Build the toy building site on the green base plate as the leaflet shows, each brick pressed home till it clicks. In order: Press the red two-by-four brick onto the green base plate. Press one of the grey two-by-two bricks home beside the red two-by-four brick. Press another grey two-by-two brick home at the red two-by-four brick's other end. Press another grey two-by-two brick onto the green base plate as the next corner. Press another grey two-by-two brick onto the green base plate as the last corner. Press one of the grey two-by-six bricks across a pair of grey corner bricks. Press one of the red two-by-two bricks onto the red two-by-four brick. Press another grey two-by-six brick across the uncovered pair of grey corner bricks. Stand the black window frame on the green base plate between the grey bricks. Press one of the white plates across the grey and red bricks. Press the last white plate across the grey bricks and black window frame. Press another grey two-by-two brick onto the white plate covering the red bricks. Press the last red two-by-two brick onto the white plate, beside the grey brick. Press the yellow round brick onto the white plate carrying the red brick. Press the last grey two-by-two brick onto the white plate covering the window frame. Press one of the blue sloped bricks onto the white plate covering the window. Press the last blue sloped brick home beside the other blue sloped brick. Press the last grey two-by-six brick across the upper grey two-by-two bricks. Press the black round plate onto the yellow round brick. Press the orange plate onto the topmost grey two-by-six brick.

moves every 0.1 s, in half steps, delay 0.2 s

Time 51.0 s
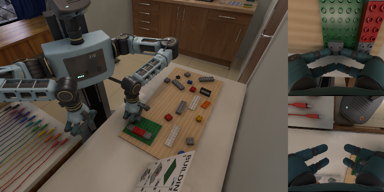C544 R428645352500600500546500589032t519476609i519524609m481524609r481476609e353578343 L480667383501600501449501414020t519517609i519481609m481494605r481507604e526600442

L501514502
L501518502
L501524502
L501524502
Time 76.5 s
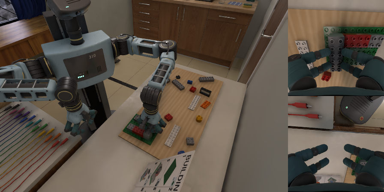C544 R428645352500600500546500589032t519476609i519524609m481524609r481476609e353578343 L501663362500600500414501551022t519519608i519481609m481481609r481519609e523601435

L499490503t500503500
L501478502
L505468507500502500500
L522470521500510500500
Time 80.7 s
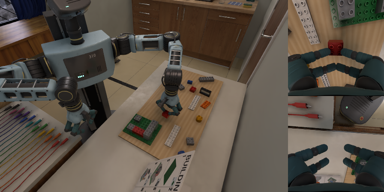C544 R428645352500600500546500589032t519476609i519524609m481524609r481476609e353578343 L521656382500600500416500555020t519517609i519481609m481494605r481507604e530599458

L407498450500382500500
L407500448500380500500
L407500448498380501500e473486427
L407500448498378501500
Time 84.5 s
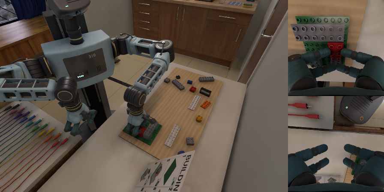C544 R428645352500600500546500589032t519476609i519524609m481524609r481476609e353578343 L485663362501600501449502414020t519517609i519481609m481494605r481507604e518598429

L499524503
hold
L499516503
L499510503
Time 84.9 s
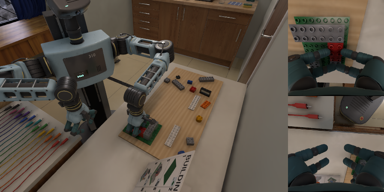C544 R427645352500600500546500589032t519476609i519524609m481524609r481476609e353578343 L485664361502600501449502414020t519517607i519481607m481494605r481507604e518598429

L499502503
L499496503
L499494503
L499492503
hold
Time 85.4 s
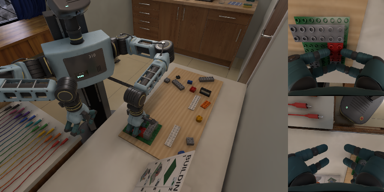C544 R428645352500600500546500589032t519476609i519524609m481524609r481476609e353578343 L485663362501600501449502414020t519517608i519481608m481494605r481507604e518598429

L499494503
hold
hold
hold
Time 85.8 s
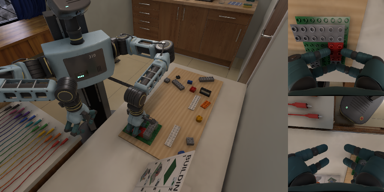C544 R428645352500600500546500589032t519476609i519524609m481524609r481476609e353578343 L485663362501600502449502414020t519517609i519481609m481494605r481507604e518598429

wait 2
L499502503
L499506503e496494495
L499512503e496496495
L499516503e495500493
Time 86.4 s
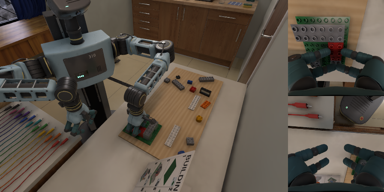C544 R428645352500600500546500589032t519476609i519524609m481524609r481476609e353578343 L485663362501600502449502414020t519517609i519481609m481494605r481507604e518598429

L501520502e498508496
L501526502
L499530503
L499534503
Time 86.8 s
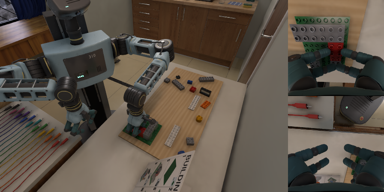C544 R427644352500600500546500589032t519476609i519524609m481524609r481476609e353578343 L485663362501600501449502414020t519517608i519481608m481494605r481507604e518597429

hold
hold
L502526504
L502520504
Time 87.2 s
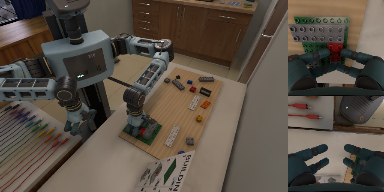C544 R427645352500600500546500589032t519476609i519524609m481524609r481476609e353578343 L485664361502600500449501414020t519517607i519480607m481494605r481507604e518597428

L502512504
L502506504
L500500504
L500496504
L499494503
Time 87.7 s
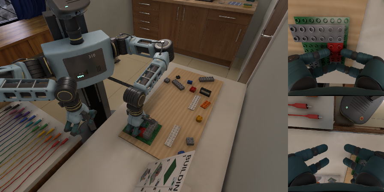C544 R428645352500600500546500589032t519476609i519524609m481524609r481476609e353578343 L485664361502600501449502414020t519517607i519480607m481494605r481507604e518597429

L499492503
hold
hold
hold
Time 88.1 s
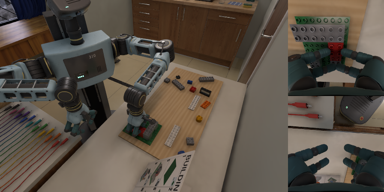C544 R428645352500600500546500589032t519476609i519524609m481524609r481476609e353578343 L485663362501600502449502414020t519517609i519481609m481494605r481507604e518597429

hold
L501498502
hold
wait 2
L499502503t500496498i500507496m500501499r500499499
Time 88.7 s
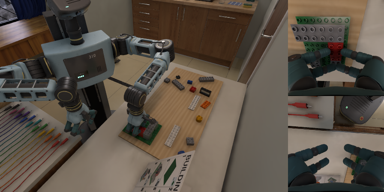C544 R428645352500600500546500589032t519476609i519524609m481524609r481476609e353578343 L485662362501600502449502414020t519517609i519481610m481494605r481507604e518597429

L499504503t500501500i500500499m500499500r500499500
Lt500502500i500498500m500498500r500502500
Lt500505500i500495500m500496500r500504500
L498496501t500507501i500493502m500487502r500514502
L498490501t500505500i500496500m500486503r500514503
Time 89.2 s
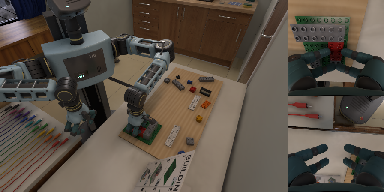C544 R428645352500600500546500589032t519476609i519524609m481524609r481476609e353578343 L485663362501600502449502414023t519519609i519480609m481492605r481508605e518597429

L501478502m500488503r500512503
L502468506t500501500m500492502r500507502
L513462521500504500500r500504502
L526464541500508500500
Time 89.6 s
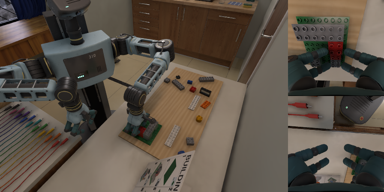C544 R428645352500600500546500589032t519476609i519524609m481524609r481476609e353578343 L485661362501600502449502414032t519524609i519476609m481479608r481522608e518596429

L547476571500512500500m500499501
L565488598500516500500
L582500622500520500500
L591506635500522500500
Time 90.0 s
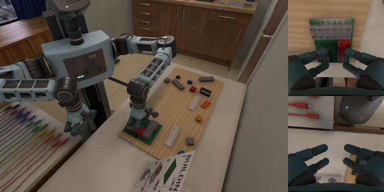C544 R428645352500600500546500589032t519476609i519524609m481524609r481476609e353578343 L491656370501600501445502417033t519524609i519476609m481476609r481524609e523594438

L596510642500524500500
L598512645500524500500
L597514648503524501500
L597514648503524501500
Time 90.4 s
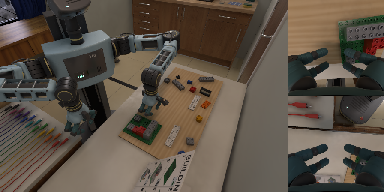C544 R428645352500600500546500589032t519476609i519524609m481524609r481476609e353578343 L505657390501600500435501424033t519524609i519476609m481476609r481524609e531598462

L597514648503524501500
L597514648502526499500
L597514648502526499500
L597514648502526499500
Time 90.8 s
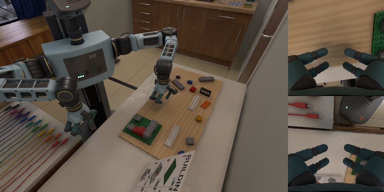C544 R428645352500600500546500589032t519476609i519524609m481524609r481476609e353578343 L520660411500600500426500432033t519524609i519476609m481476609r481524609e529603487

L597514648502524499500e428540623
L597514648502524499500e428536606
L591514640502522499500e431536588
L581512626502520499500
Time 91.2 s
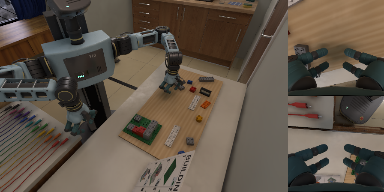C544 R428645352500600500546500589032t519476609i519524609m481524609r481476609e353578343 L535662433500600499418500442033t519524609i519476609m481476609r481524609e519609508

L565510598502516499500
L545508572502512499500
L527504543
hold
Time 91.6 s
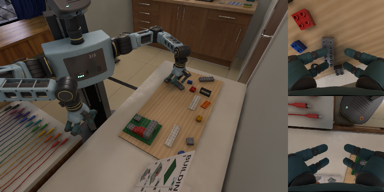C544 R428645352500600500546500589032t519476609i519524609m481524609r481476609e353578343 L546663449500600499413499450033t519524609i519476609m481476609r481524609e511613517

hold
hold
L499498503
hold
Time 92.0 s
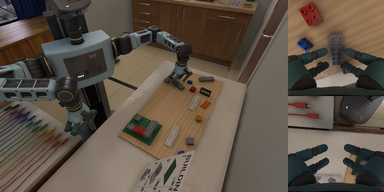C544 R428645352500600500546500589032t519476609i519524609m481524609r481476609e353578343 L548664452500600500412500452033t519524609i519476609m481476609r481524609e510613518

L498500501
L498508501
L496516500
L496524500
L496528500t500494500i500506500m500506500r500494500
L498528501t500496500i500503500m500502500r500498500
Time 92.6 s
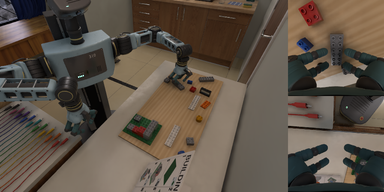C544 R428645352500600500546500589032t519476609i519524609m481524609r481476609e353578343 L548665452500600500412500452033t519524609i519476609m481476609r481524609e510613518

L498522501t500497499i500505498m500505498r500495498
L498514501t500495500i500505500m500505500r500495500
Li500505500
L498504501i500504501m500504501r500501501
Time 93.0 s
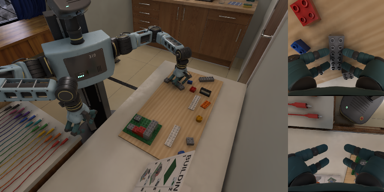C544 R428645352500600500546500589032t519476609i519524609m481524609r481476609e353578343 L548669452500600500412500452024t519520609i519480609m481480608r481520608e510613518

L498504501t500499499i500501499m500501499r500499499
Lt500497497i500506496m500506496r500495496
L498504501t500494496i500509494m500509494r500491495
L498500501t500493495i500511493m500511493r500489493
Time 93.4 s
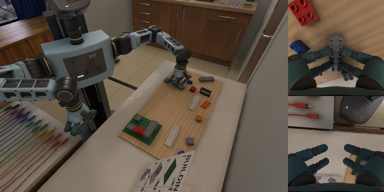C544 R428645352500600500546500589032t519476609i519524609m481524609r481476609e353578343 L548669452500600500412500452020t519518609i519482609m481482609r481518609e510613518

L498494501r500489494
L497480499
L494462496
L481436480500506500500e510500492
L462420462500514500500e521500478
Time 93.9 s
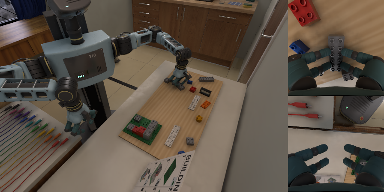C544 R428645352500600500546500589032t519476609i519524609m481524609r481476609e353578343 L548669452500600500412500452020t519518609i519482609m481482609r481518609e510612518

L436428431500528500500
L414448404500538500500
L397472383500546500500
L383486371501550502500
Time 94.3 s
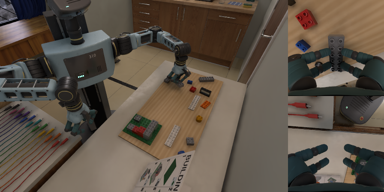C544 R428645352500600500546500589032t519476609i519524609m481524609r481476609e353578343 L542658445500600500409500459020t519518609i519482609m481482609r481518609e513612514

L377494367501552502500
L375498364499554503500
L375500362499554503500e562452354
L375500362499554503500e553450341
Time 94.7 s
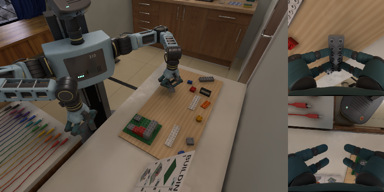C544 R428645352500600500546500589032t519476609i519524609m481524609r481476609e353578343 L526656426501600501401501483020t519518609i519482609m481482609r481518609e524606500

L373500363498554501500e537450326
L374500364498554501500e520454320
L373500363498554501500e502464315
L375500364497554503500e484472318
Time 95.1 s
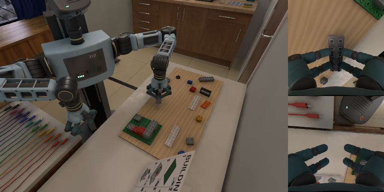C544 R428645352500600500546500589032t519476609i519524609m481524609r481476609e353578343 L508656406501600501401501511020t519518609i519482609m481482609r481518609e531599475

L380500370497552503500e467476327
L389500382497548503500e457486347
L410502405496538502500
L435500432496528502500
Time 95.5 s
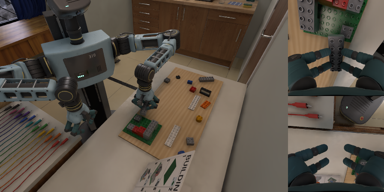C544 R428645352500600500546500589032t519476609i519524609m481524609r481476609e353578343 L490656386500600501407500538020t519518609i519482609m481482609r481518609e527594448

L461500460
L481500480
hold
hold
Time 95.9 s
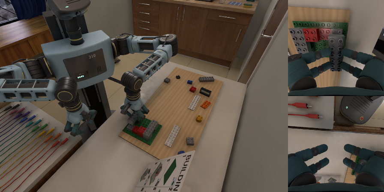C544 R428645352500600500546500589032t519476609i519524609m481524609r481476609e353578343 L480656375500600501414500551020t519518609i519482609m481482609r481518609e523594438

hold
hold
L499516503
L501530502499500498500
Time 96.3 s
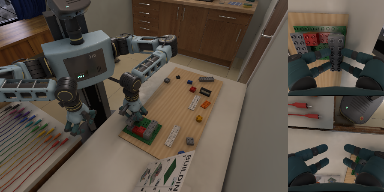C544 R428645352500600500546500589032t519476609i519524609m481524609r481476609e353578343 L480656374500600500414500551020t519518609i519482609m481482609r481518609e523594437

L501534502
L500528500
hold
L499508503
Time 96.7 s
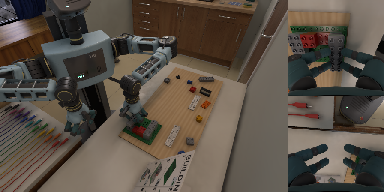C544 R428645352500600500546500589032t519476609i519524609m481524609r481476609e353578343 L480660374500600500414501551020t519518609i519482609m481482609r481518609e523596437

hold
hold
hold
L501502502502500499500
L501504502
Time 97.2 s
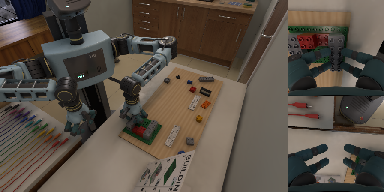C544 R428645352500600500546500589032t519476609i519524609m481524609r481476609e353578343 L480661374501600500414501551020t519518609i519482609m481482609r481518609e523597437

L501506502
L501506502
L501508502
L498510501
L499514503
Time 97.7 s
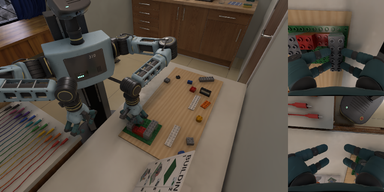C544 R428645352500600500546500589032t519476609i519524609m481524609r481476609e353578343 L480662374501600501414500551020t519518609i519482609m481482609r481518609e523597436

L499518503
L499522503
L501526502t500493497m500512492r500490495
L500528500m500511494r500489494
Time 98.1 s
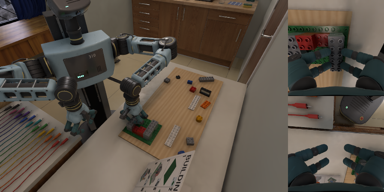C544 R428645352500600500546500589032t519476609i519524609m481524609r481476609e353578343 L480663375501600500414501551020t519518608i519482608m481482609r481518608e523597436

L501528502
L501530502
hold
L501524502
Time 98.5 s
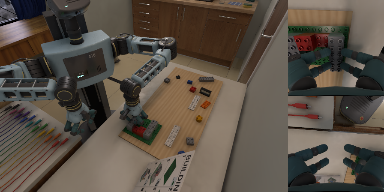C544 R427645352500600500546500589032t519476609i519524609m481524609r481476609e353578343 L480663375501600500414501551020t519518608i519482608m481482608r481518608e523598436

L501518502
L501514502
L500508500
L500502500
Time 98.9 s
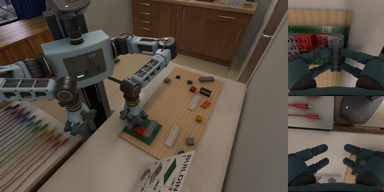C544 R427645352500600500546500589032t519476609i519524609m481524609r481476609e353578343 L480663375501600500414501551020t519518608i519481608m481481608r481518608e523598436

L500498500
L500496500
L498494501
L498494501
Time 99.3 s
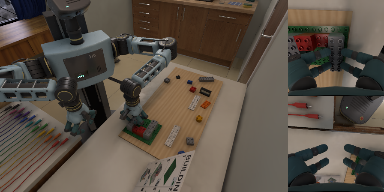C544 R428645352500600500546500589032t519476609i519524609m481524609r481476609e353578343 L480663374501600500414500551020t519518608i519482609m481482609r481518609e523598436

L499494503
hold
hold
hold
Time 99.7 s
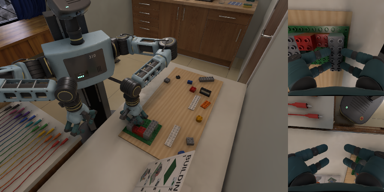C544 R428645352500600500546500589032t519476609i519524609m481524609r481476609e353578343 L480663374501600501414500551020t519518609i519482609m481482609r481518609e523597436

hold
L498502501t500496498i500506497m500506497r500494497
L498504501t500501500i500500499m500500499r500501500
Lt500502500i500498500m500498500r500502500
L501502502t500505500i500495500m500495500r500505500
L501498502t500506500i500494500m500494500r500506500
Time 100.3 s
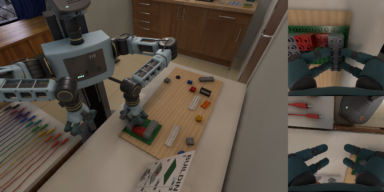C544 R428645352500600500546500589032t519476609i519524609m481524609r481476609e353578343 L480663374501600500414501551021t519518609i519481609m481482609r481518609e523598436

L501490502t500498500i500503500m500502500r500498500
L501476502500498500500t500496499i500505498m500505498r500495498
L504462505500496500500t500496500i500504500m500505500r500495500
L524454516500490500500t500498499i500503498m500504498r500497498
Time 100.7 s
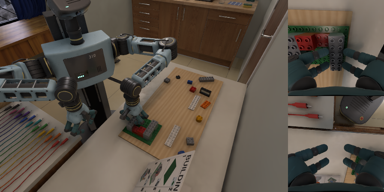C544 R428645352500600500546500589032t519476609i519524609m481524609r481476609e353578343 L480662374501600500414500551023t519520609i519480609m481480609r481520609e523597437

L549456529500480500500t500496498i500507497m500507497r500494497e518478549
L586468549500468500500t500499500i500502500m500502500r500498500
L619482565500454500500t500497499i500504498m500504498r500495498
L642494579500446500500t500501502i500497502m500497502r500503502
